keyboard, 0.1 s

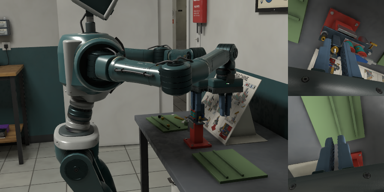R 275 339 1227, 0 100 -2, -98 -1 -20, 8. L 199 365 1405, 0 100 0, -39 0 92, 18. Base. Camera 1379, -1 22 98, 100 3 0

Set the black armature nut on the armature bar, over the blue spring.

L> r6 w1 z9
